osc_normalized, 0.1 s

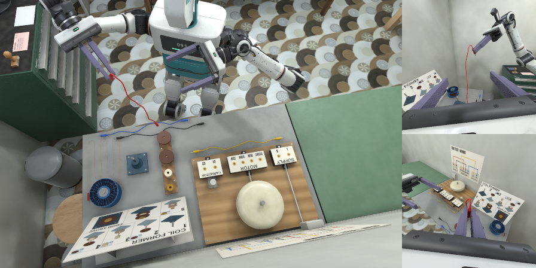R 497 -133 480, 44 67 -60, 83 -56 0, 10. L 396 61 412, 62 -78 -9, -78 -63 8, 128. Base. Camera 879 268 1135, -36 -8 -93, -25 97 1

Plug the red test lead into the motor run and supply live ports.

[0.002, 0.002, -0.002, 0.000, 0.000, 0.000, 1.00, 0.000, 0.000, 0.000, 0.000, 0.000, 0.000, -1.00, 0.000, 0.000, 0.091]
